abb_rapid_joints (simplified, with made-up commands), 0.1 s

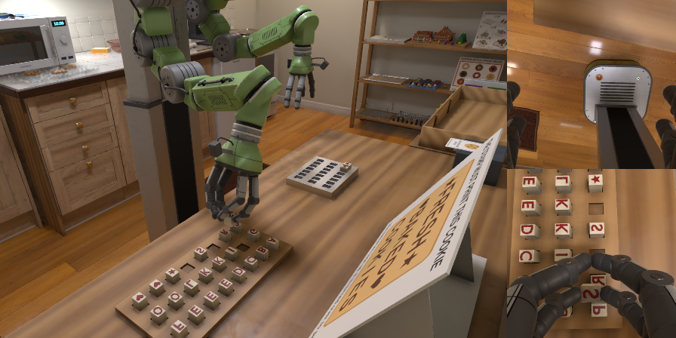R joints 24 -17 71 50 113 118 -59, 440 -480 81, -7 -46 -88, -99 16 0, 0, tips 18 -6 146, 18 7 146, -18 15 147, -18 -17 146. L joints -4 -59 89 85 115 154 -151, 343 181 127, 0 0 -100, 0 -100 0, 126, tips 18 74 147, 18 -74 147, -18 -74 147, -18 74 147. Torso joints 770. Base. Camera 773 -978 486, -42 78 -46, 89 46 -2
T_ROB_R: MoveAbsJ [23.8,-17.1,70.7,50.5,113.5,117.7,-58.8], v10, fine, tool0;
T_ROB_R: g_MoveTo 0.0;
T_ROB_R: Set_thumb [18.4,-6.1,146.0];
T_ROB_R: Set_index [18.4,7.0,145.8];
T_ROB_R: Set_middle [-18.4,15.2,146.5];
T_ROB_R: Set_ring [-18.4,-17.3,146.3];
T_ROB_L: MoveAbsJ [-3.5,-59.3,89.4,84.8,115.0,153.7,-151.4], v10, fine, tool0;
T_ROB_L: g_MoveTo 126.1;
T_ROB_L: Set_thumb [18.4,74.0,146.6];
T_ROB_L: Set_index [18.4,-74.1,146.5];
T_ROB_L: Set_middle [-18.4,-74.1,146.5];
T_ROB_L: Set_ring [-18.4,74.1,146.5];
Set_torso [770.2];
Set_base [0.0,0.0,0.0];

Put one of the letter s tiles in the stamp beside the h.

T_ROB_R: MoveAbsJ [16.9,-17.4,71.5,49.9,109.9,122.5,-55.5], v300, fine, tool0;
T_ROB_R: Set_thumb [18.4,-4.0,145.2];
T_ROB_R: Set_index [18.4,3.6,144.2];
T_ROB_R: Set_middle [-18.4,10.2,144.8];
T_ROB_R: Set_ring [-18.4,-12.4,144.7];
T_ROB_L: MoveAbsJ [-3.5,-59.2,89.4,84.7,115.1,153.7,-151.4], v10, fine, tool0;
Set_base [-0.1,0.0,0.0];
